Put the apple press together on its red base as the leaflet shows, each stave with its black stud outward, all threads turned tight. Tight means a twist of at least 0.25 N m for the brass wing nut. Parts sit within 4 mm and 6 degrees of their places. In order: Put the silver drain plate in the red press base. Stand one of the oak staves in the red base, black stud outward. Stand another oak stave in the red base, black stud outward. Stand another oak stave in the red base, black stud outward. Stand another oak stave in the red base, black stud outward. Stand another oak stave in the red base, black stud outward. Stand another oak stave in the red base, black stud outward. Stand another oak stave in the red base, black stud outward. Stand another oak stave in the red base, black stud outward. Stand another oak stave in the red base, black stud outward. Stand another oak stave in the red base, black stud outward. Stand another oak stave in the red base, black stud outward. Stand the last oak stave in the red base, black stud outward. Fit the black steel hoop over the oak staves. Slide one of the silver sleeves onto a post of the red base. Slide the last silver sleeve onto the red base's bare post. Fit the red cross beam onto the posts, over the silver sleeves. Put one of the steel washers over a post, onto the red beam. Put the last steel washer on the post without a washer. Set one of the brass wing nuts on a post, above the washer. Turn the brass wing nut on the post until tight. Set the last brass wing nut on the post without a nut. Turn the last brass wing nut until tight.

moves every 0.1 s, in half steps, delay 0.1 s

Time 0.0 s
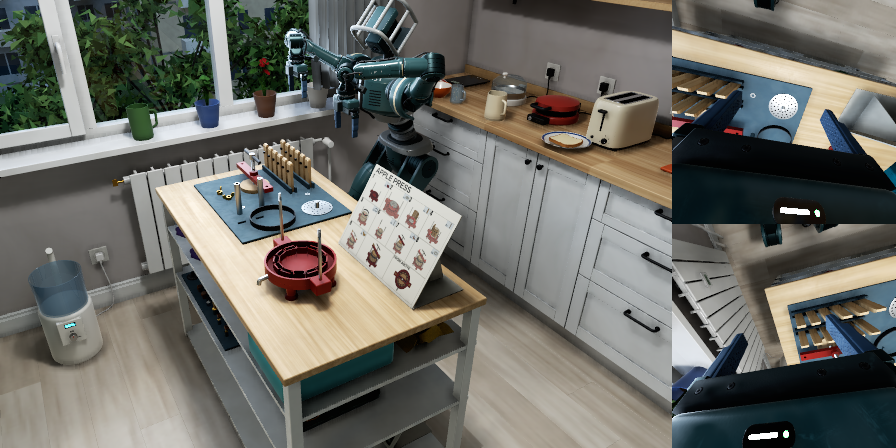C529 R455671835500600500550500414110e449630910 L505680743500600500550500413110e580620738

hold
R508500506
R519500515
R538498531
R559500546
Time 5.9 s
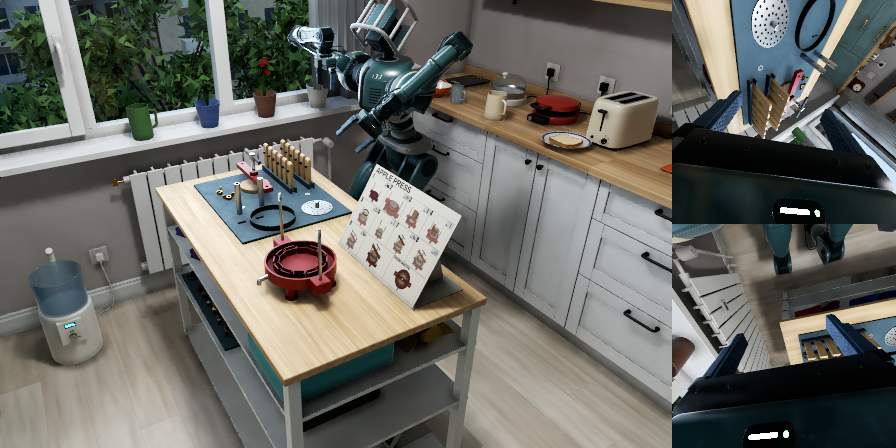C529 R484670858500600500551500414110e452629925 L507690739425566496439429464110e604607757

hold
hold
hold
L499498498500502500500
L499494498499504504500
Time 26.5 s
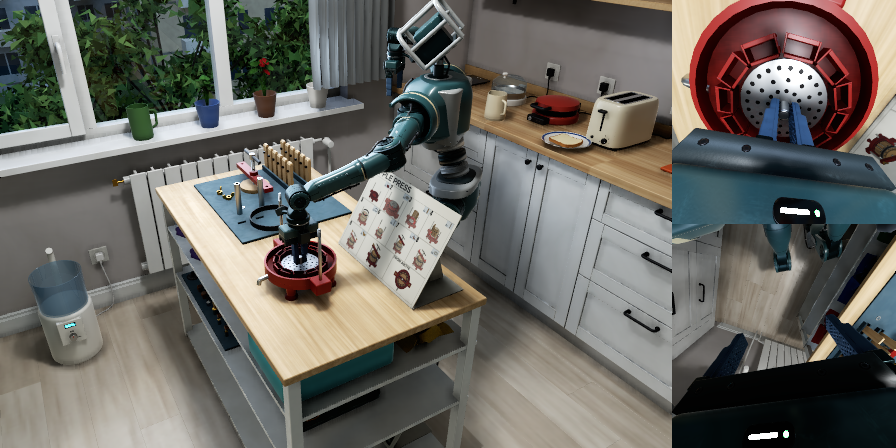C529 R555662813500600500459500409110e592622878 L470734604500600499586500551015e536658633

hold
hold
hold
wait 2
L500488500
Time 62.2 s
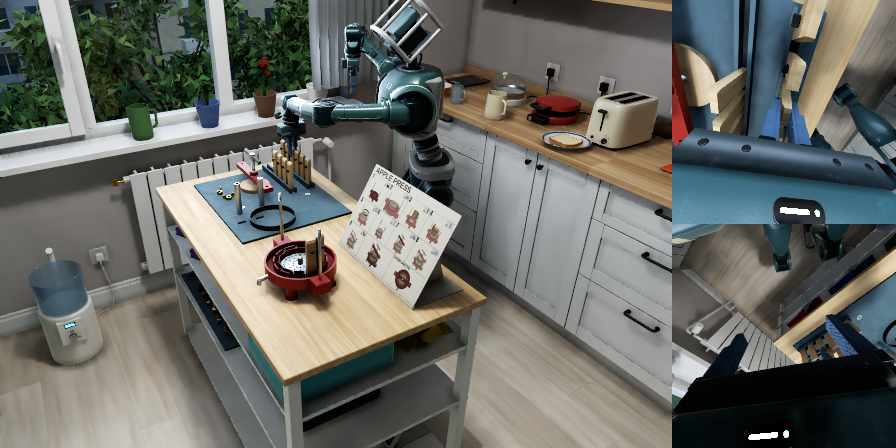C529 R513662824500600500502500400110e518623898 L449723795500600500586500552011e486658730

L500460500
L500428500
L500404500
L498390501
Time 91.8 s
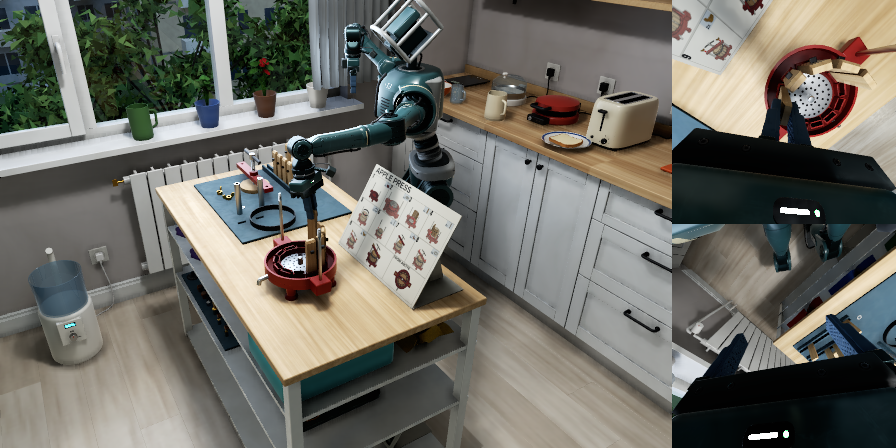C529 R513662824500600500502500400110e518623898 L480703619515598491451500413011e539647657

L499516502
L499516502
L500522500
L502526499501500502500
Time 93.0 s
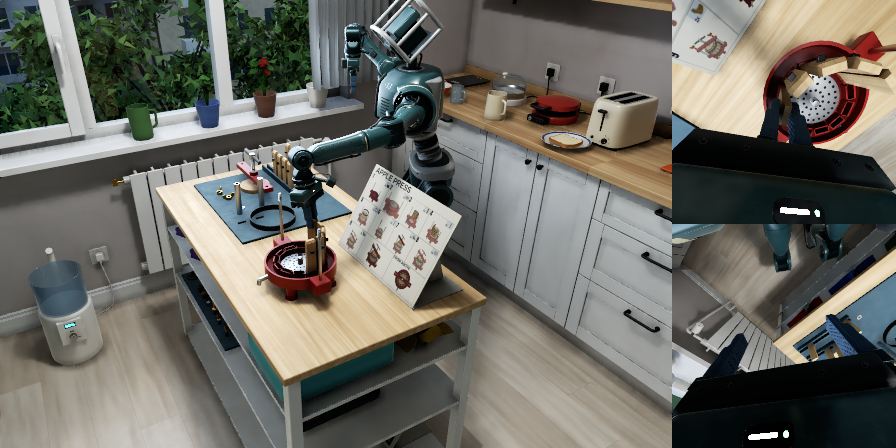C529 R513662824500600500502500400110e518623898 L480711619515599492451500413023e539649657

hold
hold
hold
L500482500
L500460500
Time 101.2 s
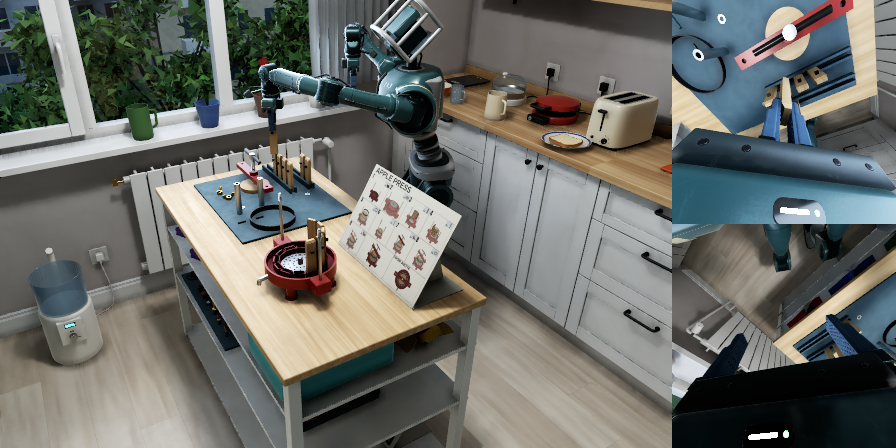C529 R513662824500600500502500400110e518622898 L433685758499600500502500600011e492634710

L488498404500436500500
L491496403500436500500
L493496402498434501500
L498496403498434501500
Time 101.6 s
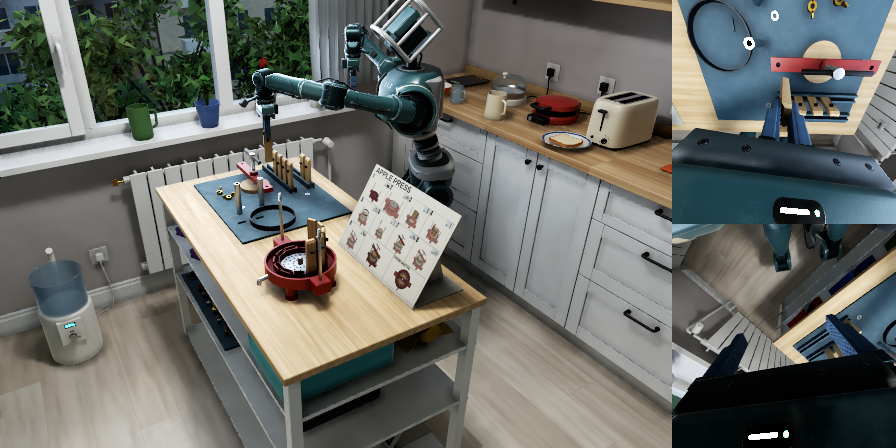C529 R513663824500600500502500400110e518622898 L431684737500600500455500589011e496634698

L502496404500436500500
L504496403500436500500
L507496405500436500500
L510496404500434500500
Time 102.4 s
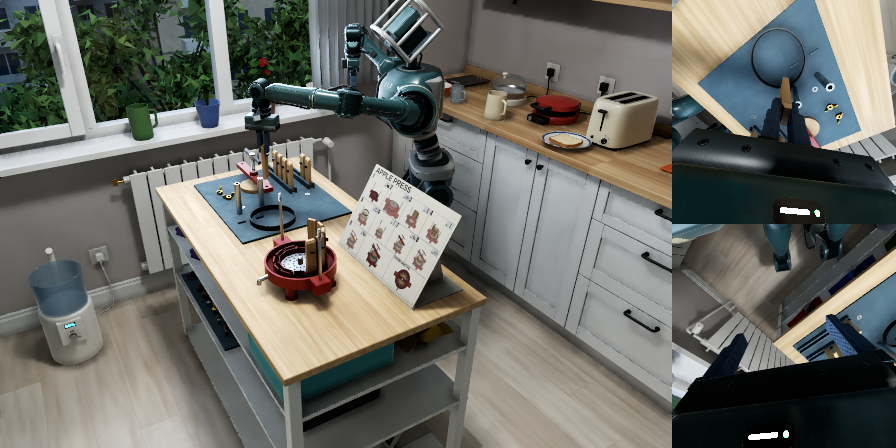C529 R513663824500600500502500400110e518623898 L435683696500600499401500514011e509633679

L528496407500436500500
L530496408500436500500
L535496409500434500500
L537496409500434500500
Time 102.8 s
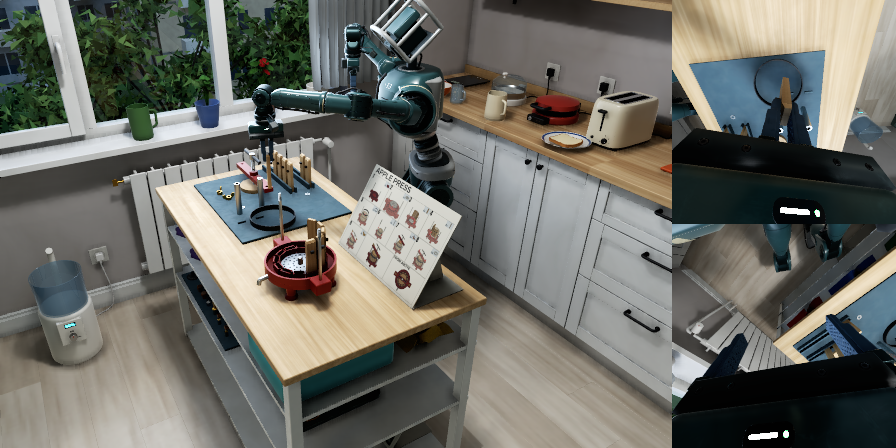C529 R513662824500600500502500400110e518623898 L441682676500600500406500466011e517634672

L539496410500436500500
L542496413500436500500
L545496415498436499500
L547498414499434498500
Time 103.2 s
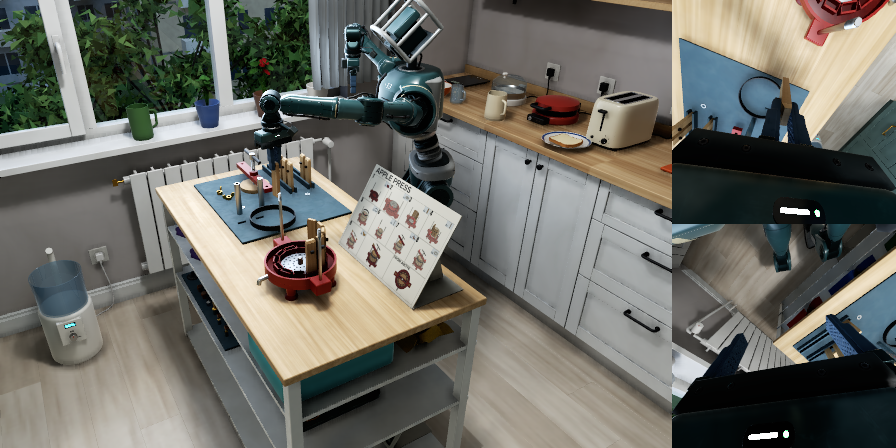C529 R513662824500600500502500400110e518623898 L450682658500600500432500426011e525636665

L547502414500434500500
L547506414500436500500
L545512417498442501500
L544522419498450501500
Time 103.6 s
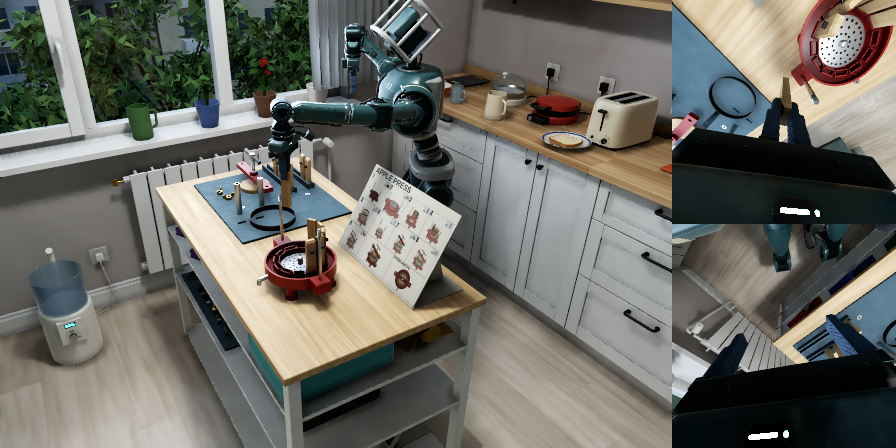C529 R513662824500600500502500400110e518623898 L461682639501600500474500403011e532639661

L542540422500462500500
L540558427500472500500e518518489
L527570449500484500500
L515572473
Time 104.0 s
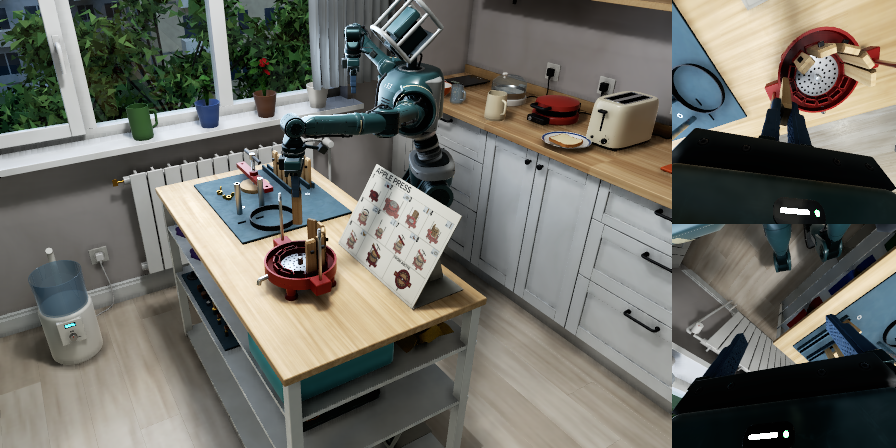C529 R513662824500600500502500400110e518623898 L469692624501600500500500400011e535643659

L506558490
L501536498
L499516502
L499504502
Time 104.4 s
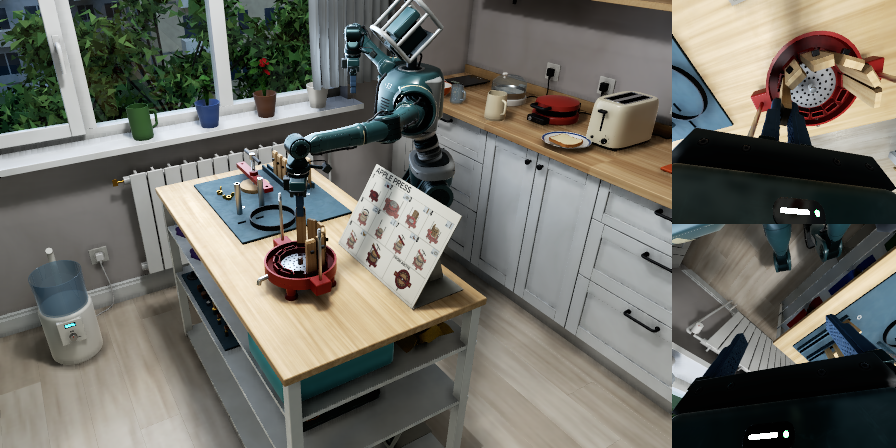C529 R513662824500600500502500400110e518623898 L471703621500600500501500400011e536646658

hold
hold
L500506500
L500512500502498501500
L501516502
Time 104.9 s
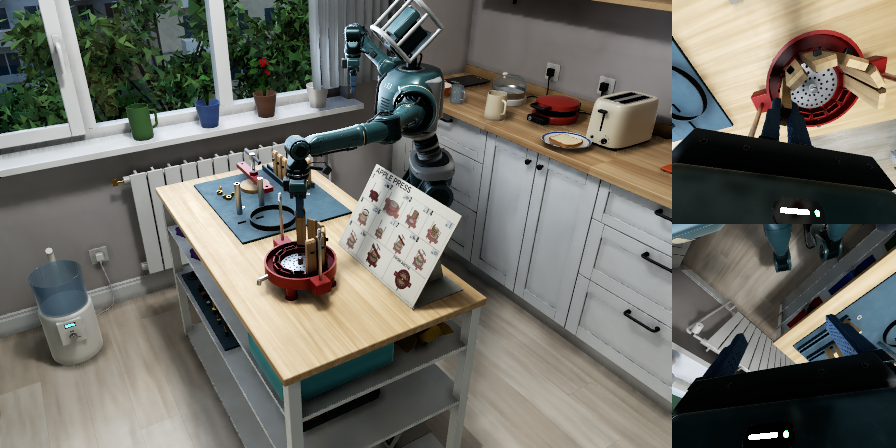C529 R513662824500600500502500400110e518623898 L470704622500600500501500400011e536647658

L500518500
L500522500
L500524500
L500520500
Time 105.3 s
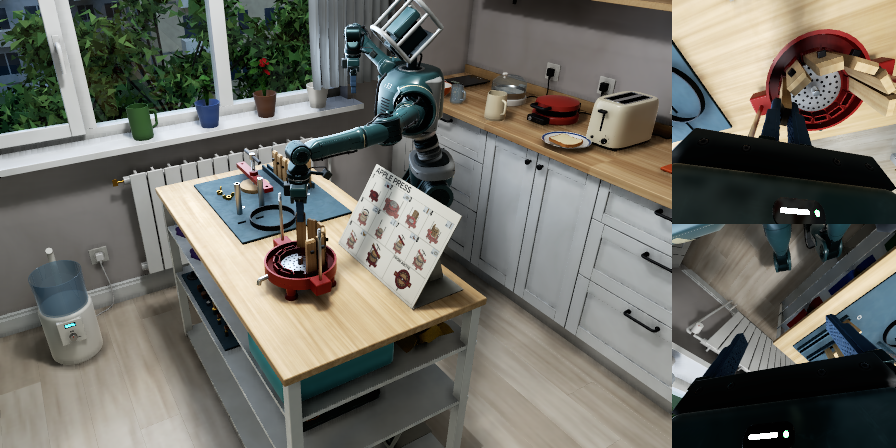C529 R513662824500600500502500400110e518623898 L471708622500600501502501400011e536648658

L500516500
hold
hold
hold
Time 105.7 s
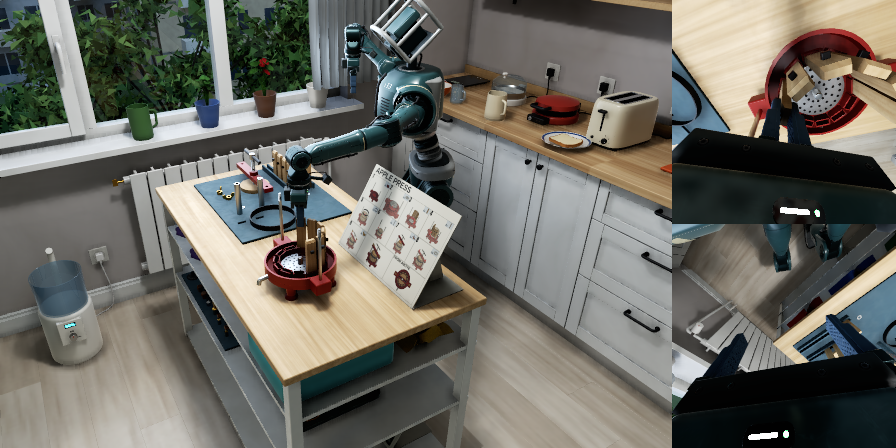C529 R513662824500600500502500400110e518623898 L471711622500600501502501400011e536649658

L500500500500500500514
hold
hold
hold
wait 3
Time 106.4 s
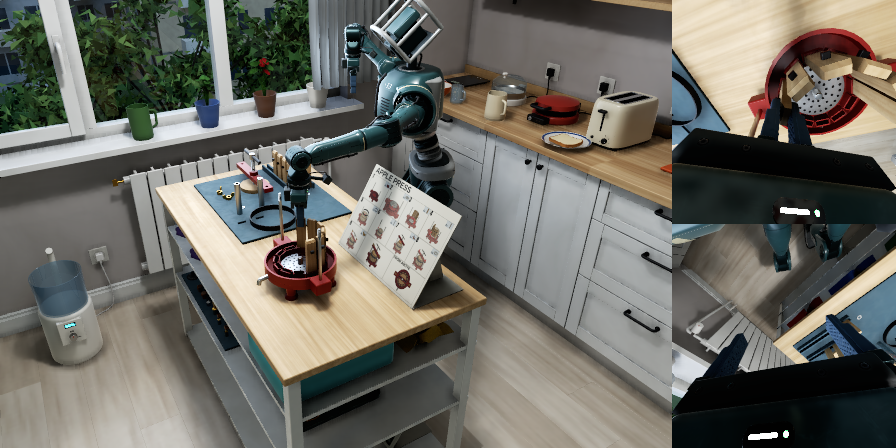C529 R513662824500600500502500400110e518623898 L471711622500600501502501400022e536649658

hold
hold
hold
L500488500
L500474500
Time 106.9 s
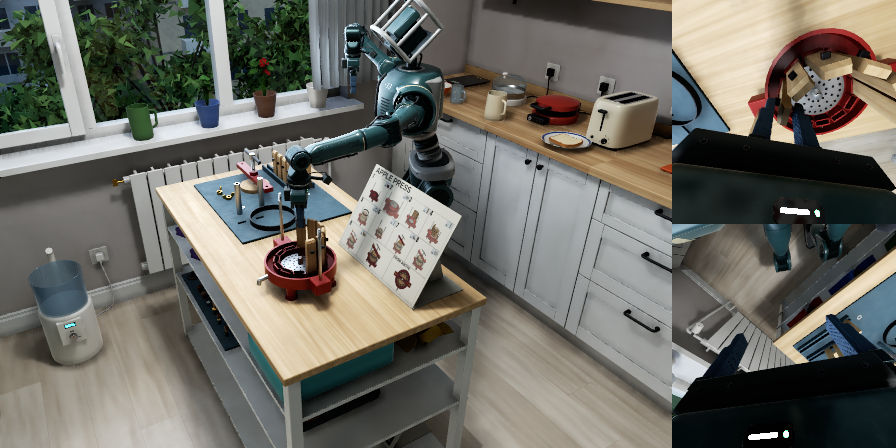C529 R513662824500600500502500400110e518623898 L471710622500600501501501400025e536649658

L500454500
L500444500
L500452500
L500470500
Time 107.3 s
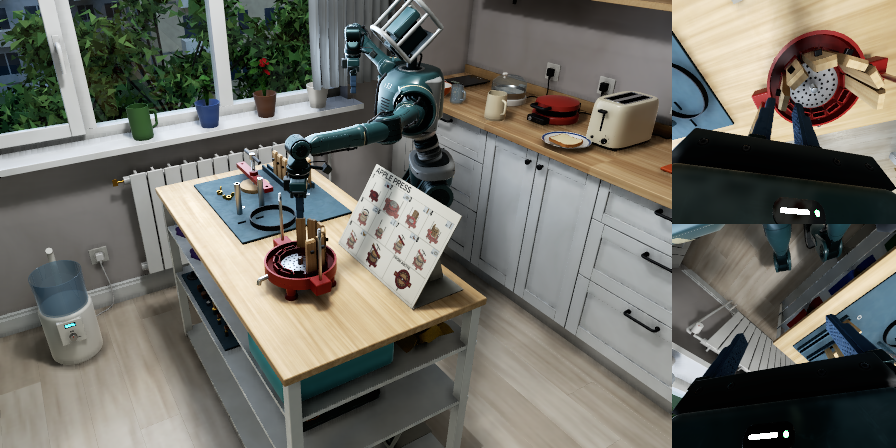C529 R513662824500600500502500400110e518623898 L470700622500600501502501400025e536646658

L500486500
hold
hold
hold
B498502498
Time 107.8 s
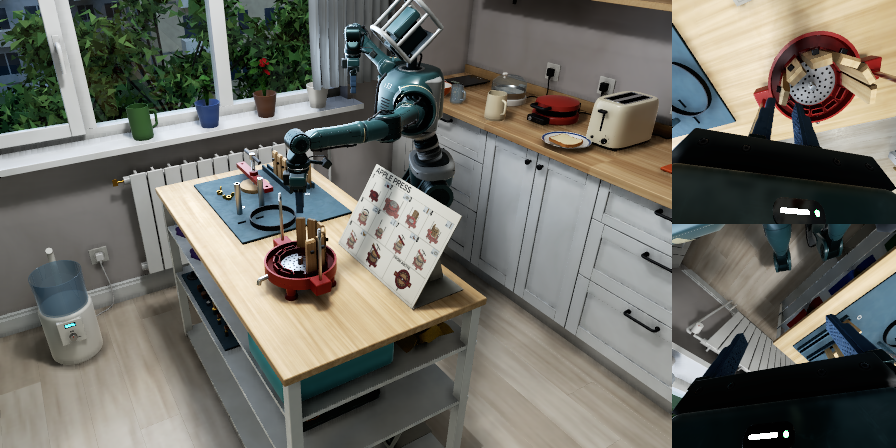C529 R513662824500600500502500400110e518623898 L470698622500600501502501400025e536645658

B494507494
B489514487
B484521481
B479527475
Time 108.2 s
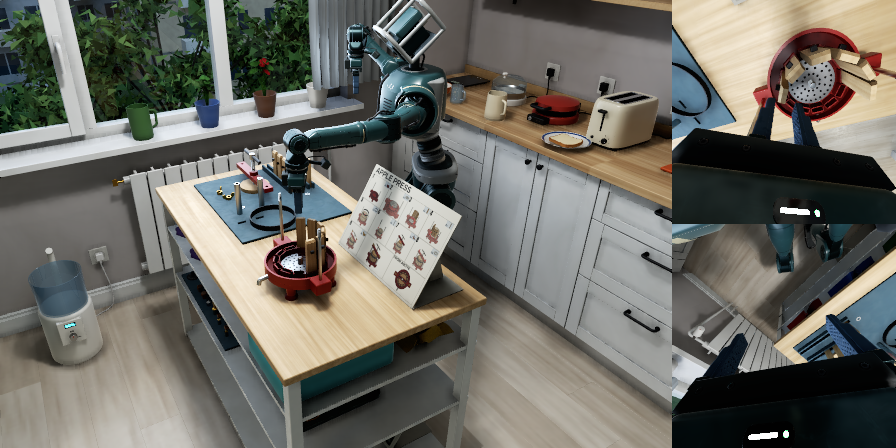C529 R519663821500600500499500400110e526623894 L469698620500600501498501400025e535645654

B475532471
B473534469
B473535469
B474533470
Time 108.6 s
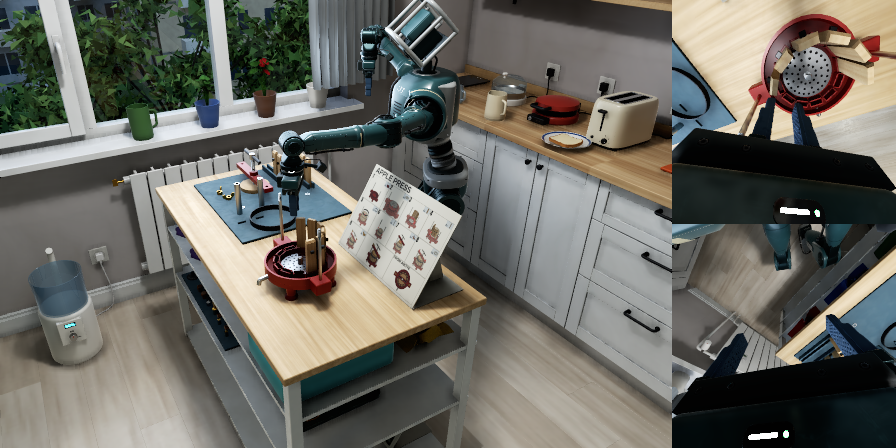C529 R533662812500600500490500401110e547623884 L466698616500600501489501401025e535645644

B477530472
B480526476
B485520481
B490513488
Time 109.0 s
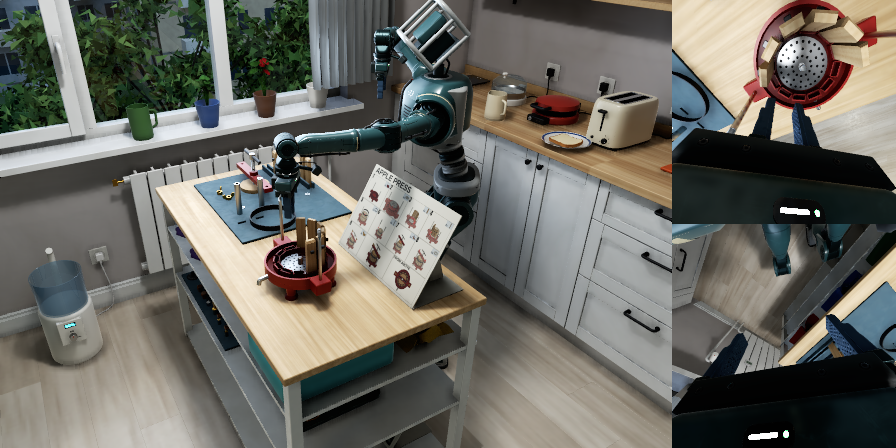C529 R544662803500600500482500402110e563623875 L462698613500600501482501402025e533645636

B495506495
hold
B500500499
B499501498
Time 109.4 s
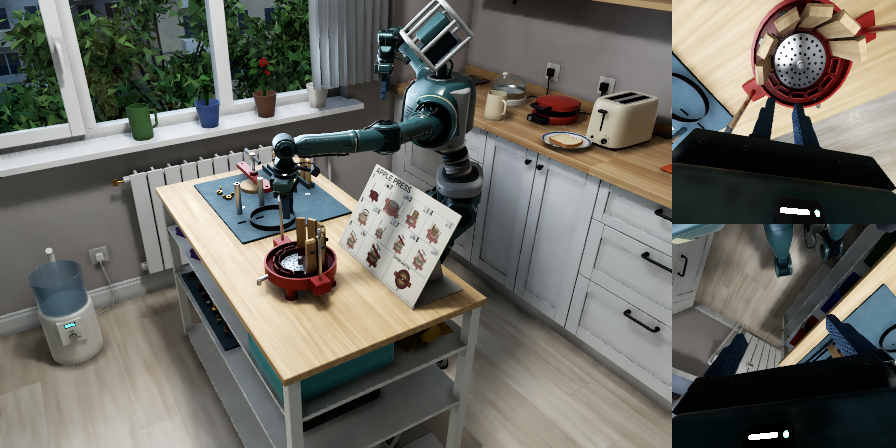C529 R545662802500600500481500402110e565623873 L462698613500600501481501402025e533645635

B498503497
B497504497
B496505496
B495505495
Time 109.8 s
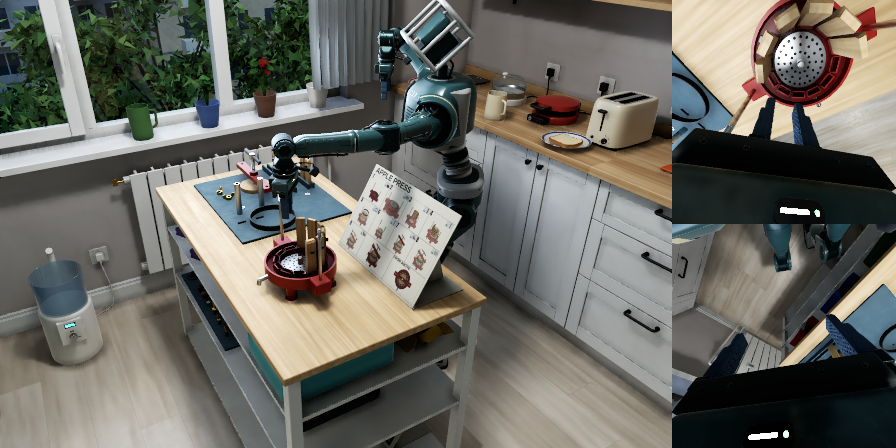C529 R546663801500600500481500402110e567623872 L461698612500600501480501402025e533645634

B495506495
B495506495
B495507494
B494507493
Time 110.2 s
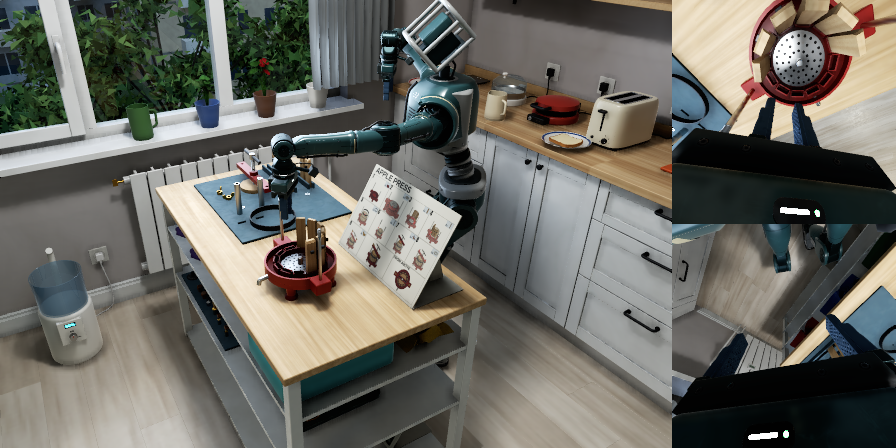C529 R548662799500600500479500402110e570623869 L460698612500600501479501402025e532645632

B494508492
B494508492
B493508493
B493508493
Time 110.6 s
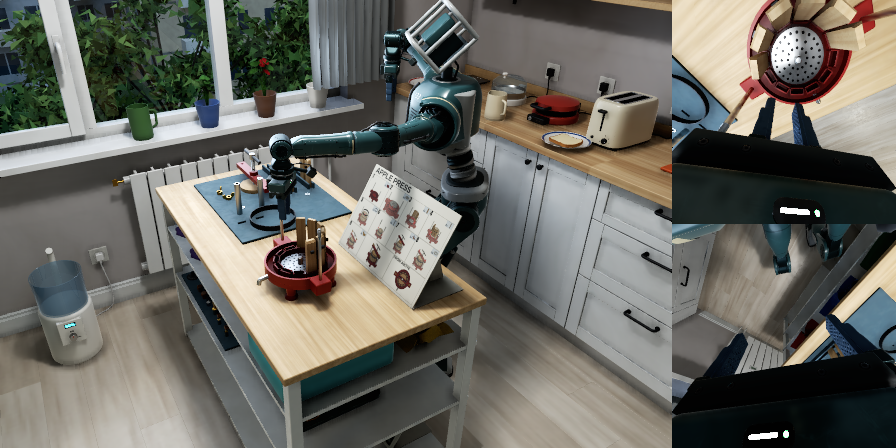C529 R551663796500600500477500403110e575623866 L459698611500600501476501403025e532645630

B493508492
B493509492
B493509492
B493508492
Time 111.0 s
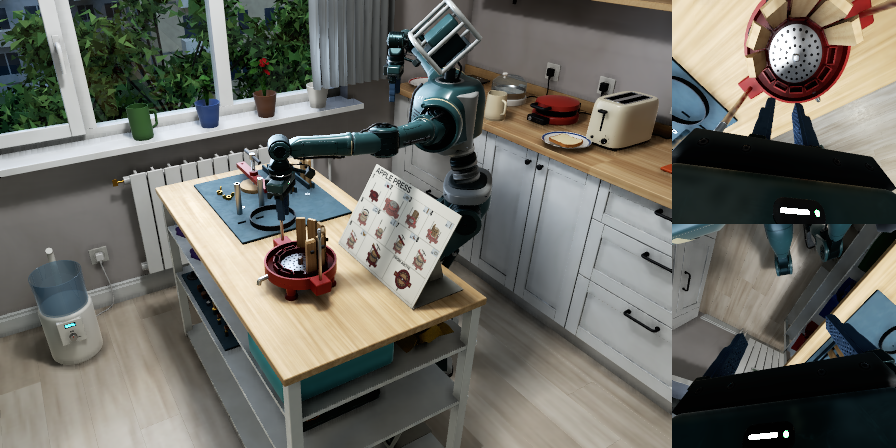C529 R555663793500600500474500403110e580623862 L458698610500600501474501403025e531645627

B494508492
B494508493
B494507494
B494507494
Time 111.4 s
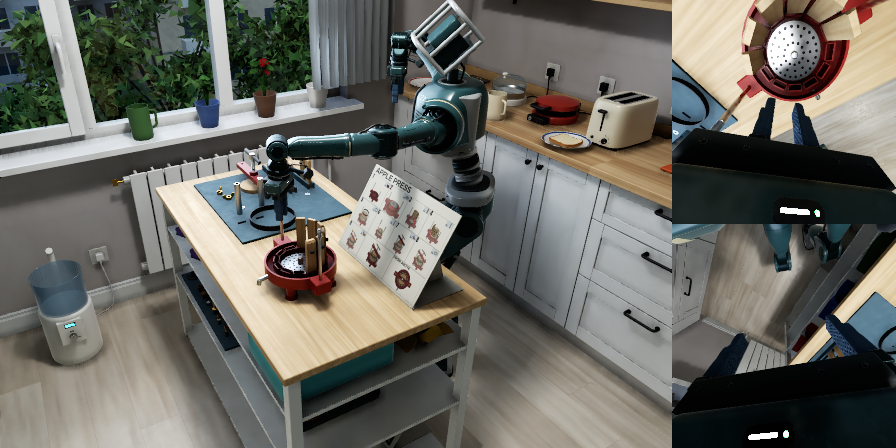C529 R557662790500600500472500404110e584623859 L457698609500600501472501404025e530645625

B495506494
B496506494
B496505495
B496505496
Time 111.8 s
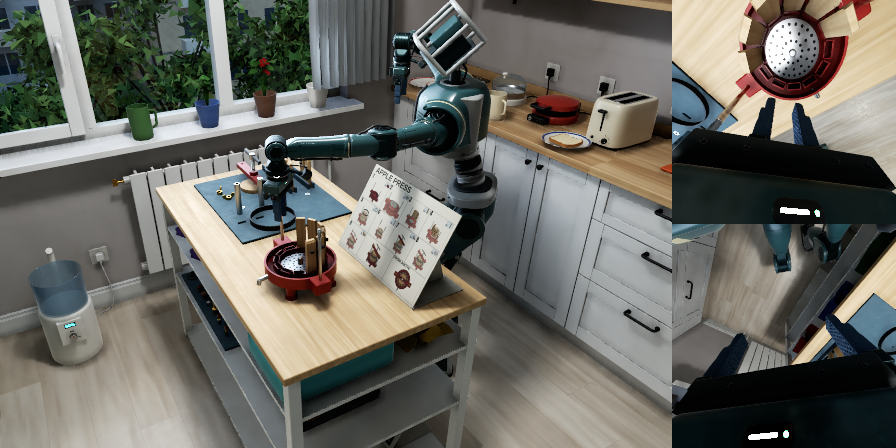C529 R560663788500600500471500404110e587623856 L456698609500600501470501405025e529645623

B497504497
B498503497
B498502498
hold
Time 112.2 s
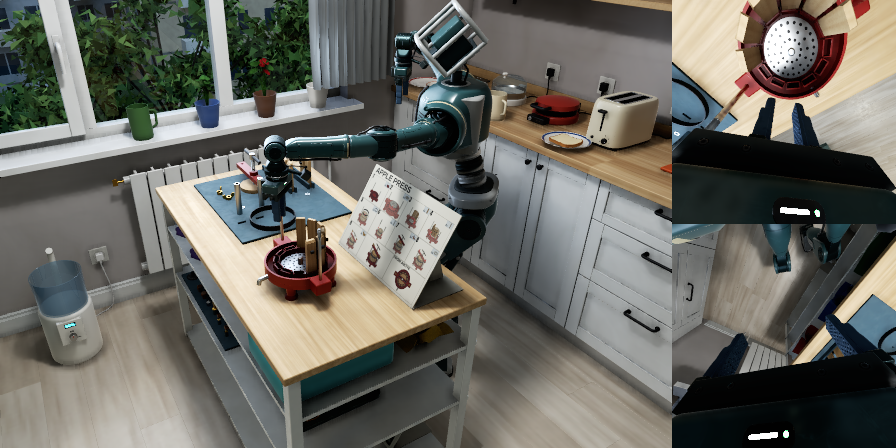C529 R561663787500600500470500405110e589623855 L456698609500600501470501405025e529645622

hold
B500500499
B499501499
B498502498
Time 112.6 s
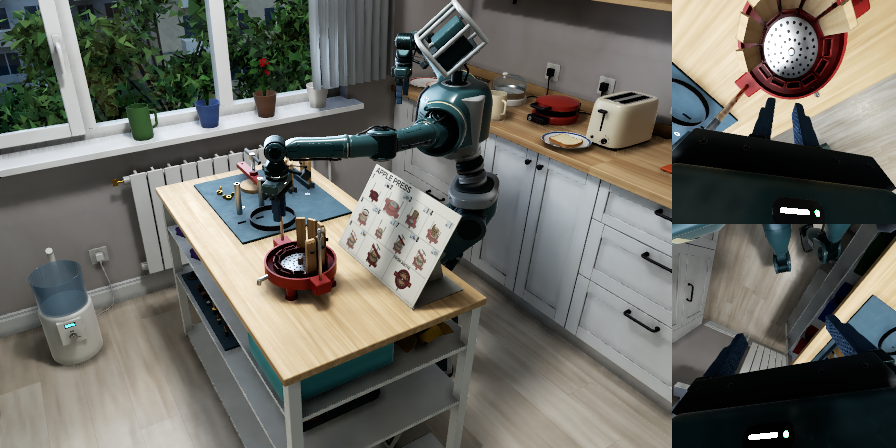C529 R561663787500600500470500405110e589623855 L456698609500600501469501405025e529645622

B498503498
B498503497
B497503497
B497504496
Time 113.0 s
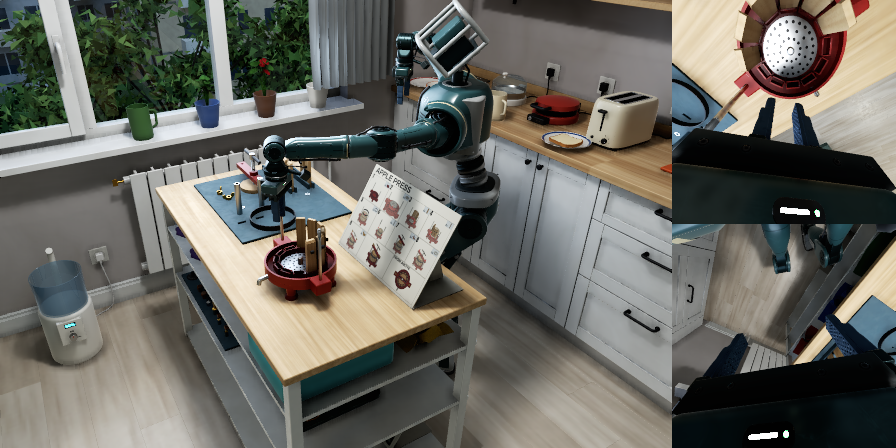C529 R562663785500600500469500405110e591623853 L455698608500600501469501405025e529645621

B497504496
B497504496
B497504497
B497504497
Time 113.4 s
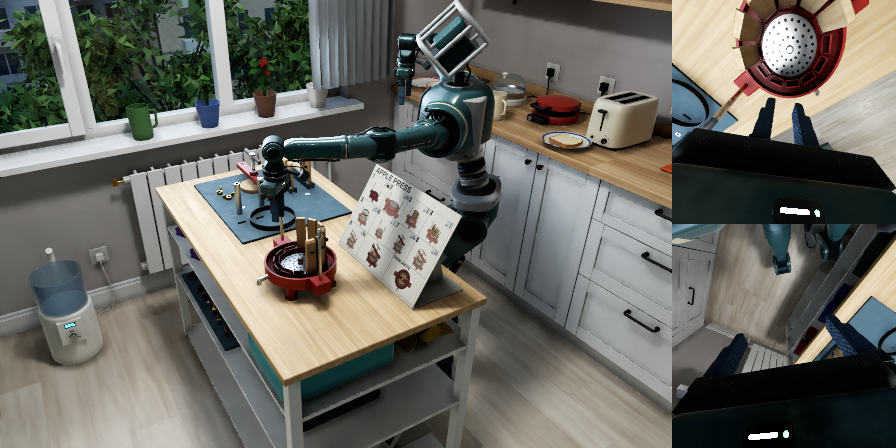C529 R563663784500600500468500405110e593623852 L455698608500600501468501405025e528645620

B497503497
hold
B499501499
hold
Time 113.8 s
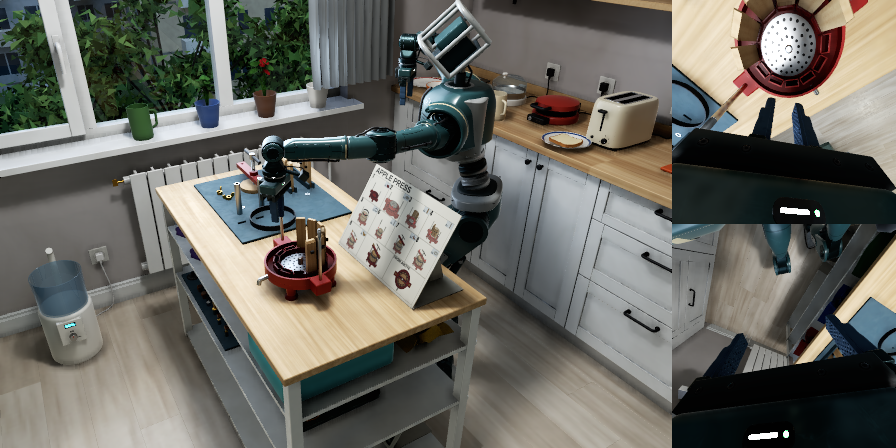C529 R564662783500600500467500405110e594623850 L454698608500600501467501406025e528645619

hold
hold
hold
L501480502
L501460510500504500500
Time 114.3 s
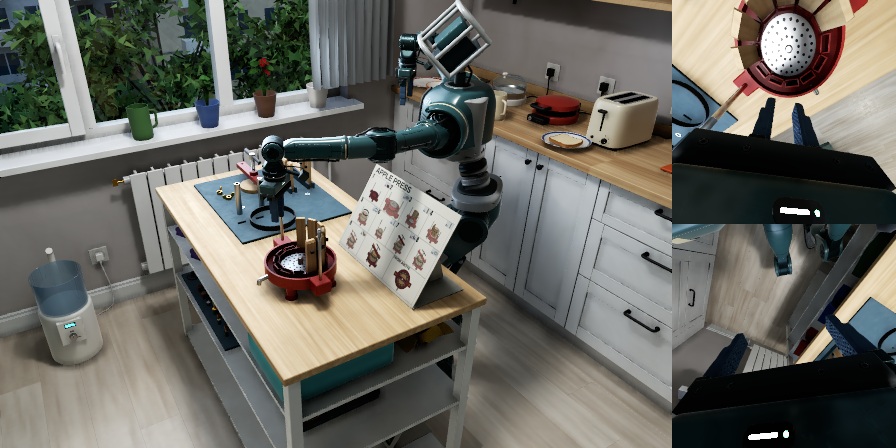C529 R564663783500600500467500405110e594623850 L454698608500600501467501406025e528645619

L501440535500512500500
L503434562500520500500
L505448578498526499500
L505470584498532499500
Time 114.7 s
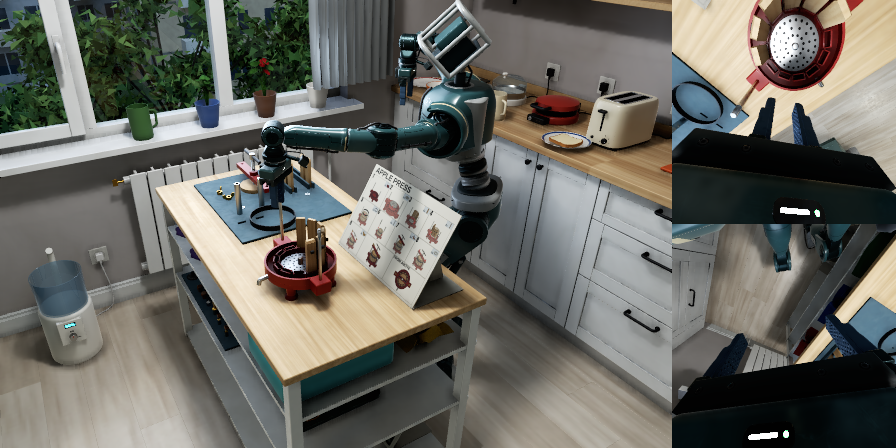C529 R564662783500600500467500405110e594623850 L455686617500600501457501410025e529641620

L504488588499544498500
L504498590499556496500
L505504592499562496500
L505508592499564496500e485488519
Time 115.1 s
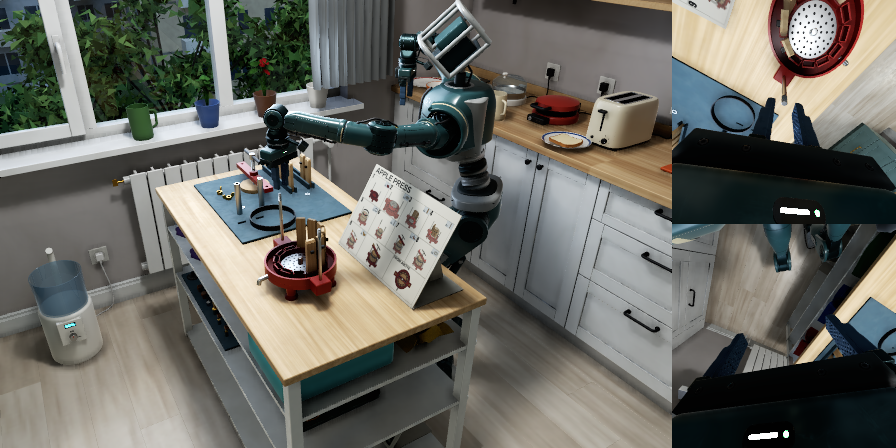C529 R564662783500600500467500405110e594623850 L455683636502600499429500430025e527640622

L504514590497566497500e484484523
L504516590498566499500e480490524
L504514590498566499500
L504514590498566499500
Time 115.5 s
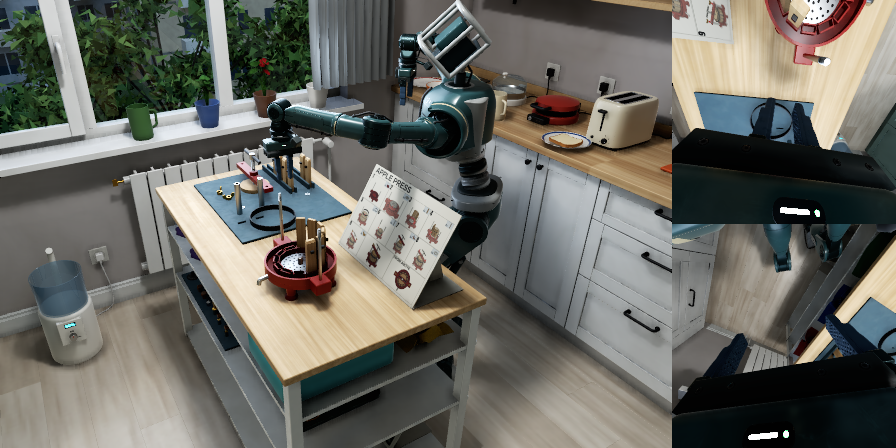C529 R564662783500600500467500405110e594623850 L456686655502600496404501471025e522637627

L502516591498564501500
L502516591498564501500
L504514590498566501500
L504514590498566501500
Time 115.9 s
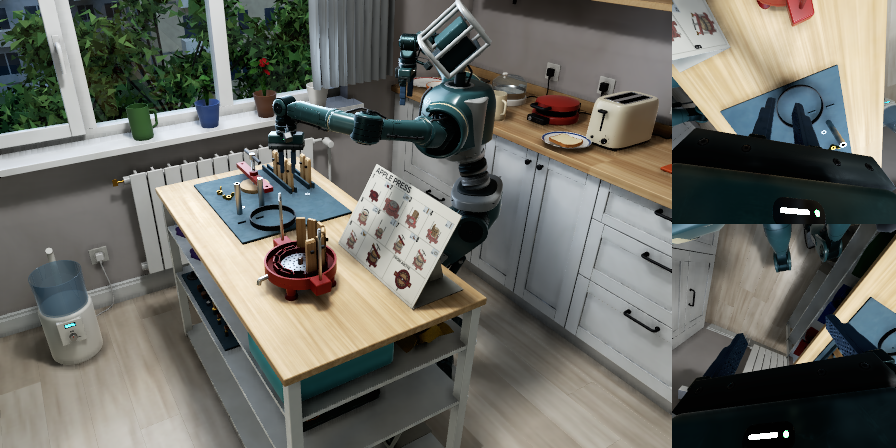C529 R564662783500600500467500405110e594623850 L457689674499600493402501519025e517636635

L503516593498564501500e474494547
L503514593498564501500e475490551
L502514591498564501500
L502514591499566502500
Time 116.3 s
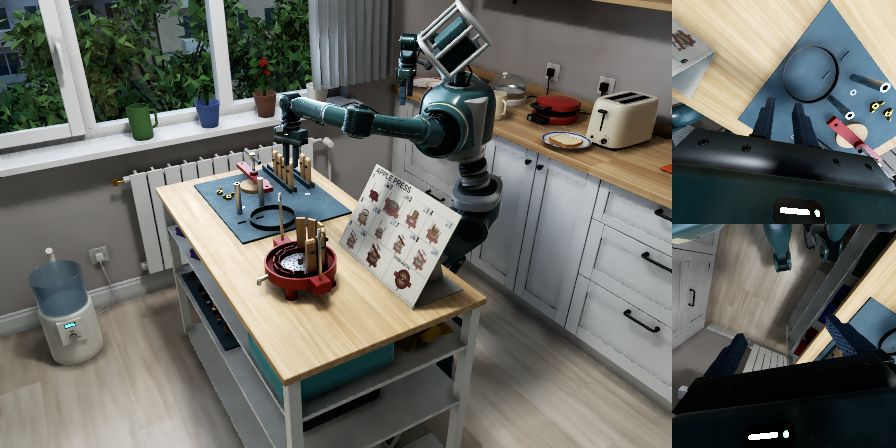C529 R564662783500600500467500405110e594622850 L457692694495600492422501562025e511635646

L501516591501566502500
L503514593501566502500
L503514593499564502500
L503514593501564504500
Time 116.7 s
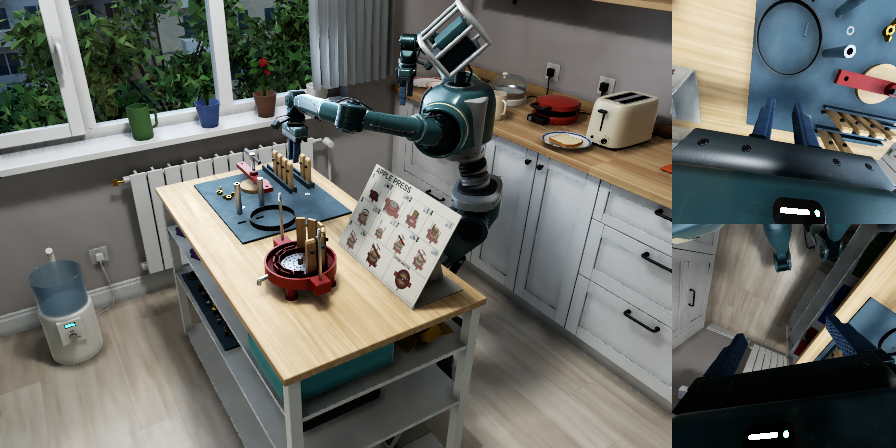C529 R564663783500600500467500405110e594622850 L458695714491599495461501592025e506636658

L503516593501566504500
L501514593501566504500
L504514595501566504500
L504514595501566504500
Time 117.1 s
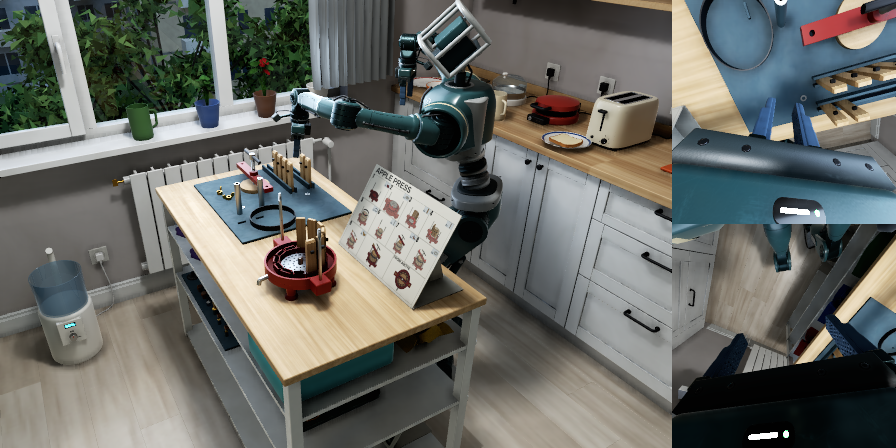C529 R564662783500600500467500405110e594622850 L458698733487599500508501600025e503639672

L503514593503564503500
L504514595503564503503
L505516594503566503500
L505514594503566503500
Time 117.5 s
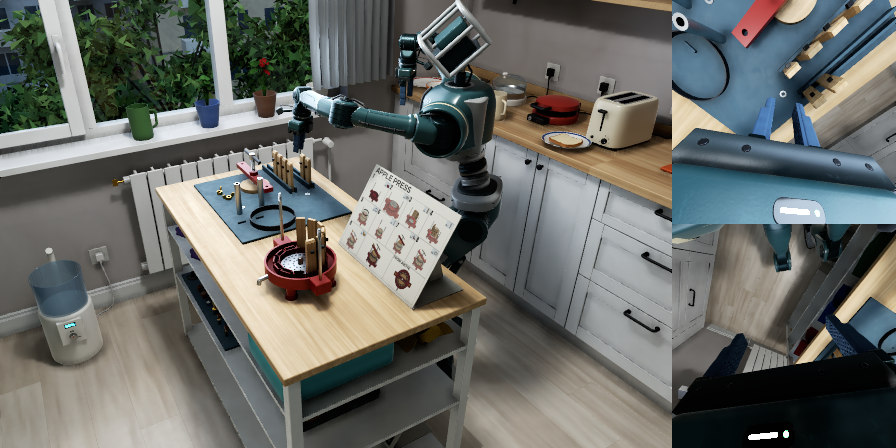C529 R564662783500600500467500405110e594622850 L459701754487599508553500585028e503644687

L505518586502562501500
L505522578502554501500
L503532562502536501500
L502538545502518501500
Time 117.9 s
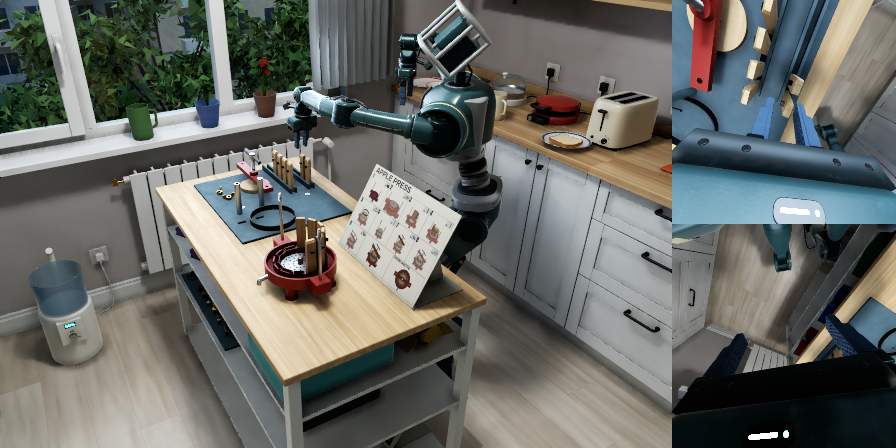C529 R564662783500600500467500405110e594622850 L460706771491599514583500555028e506650702

L500536523
L500530506
L500518500501500502500
hold
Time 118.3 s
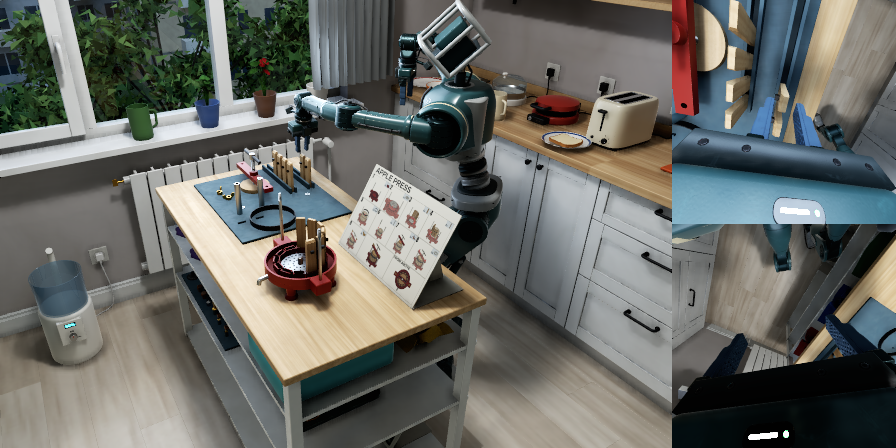C529 R564662783500600500467500405110e594622850 L460713775491598515586500552028e507654705

hold
hold
L500514500
L498528501
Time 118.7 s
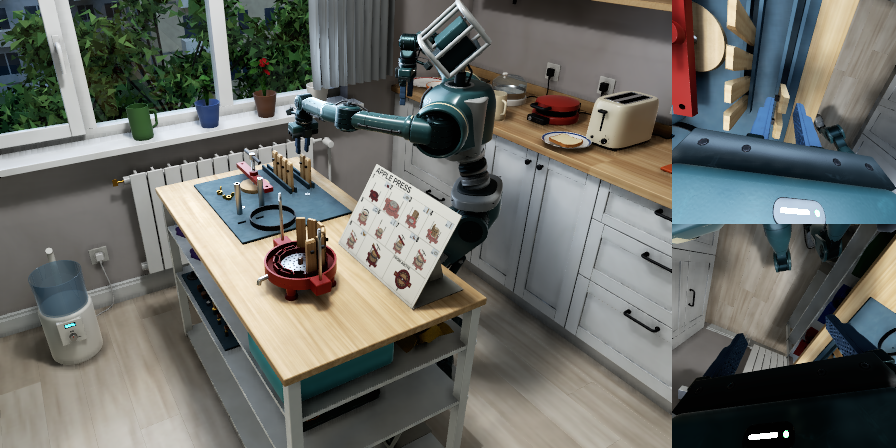C529 R564662783500600500467500405110e594622850 L460714775491598515586500552028e507654705

L501536502
L501530502
L500518500
hold
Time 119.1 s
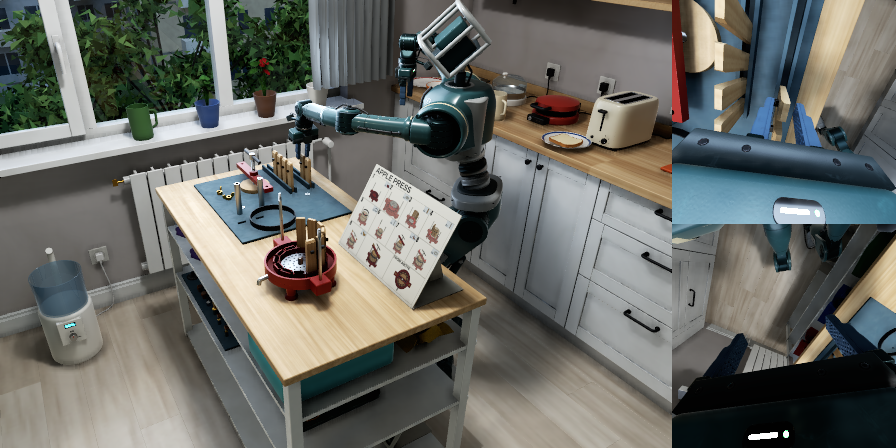C529 R564662783500600500467500405110e594622850 L460720776491598515586500551028e507657706

hold
L499500498500500500472
hold
hold
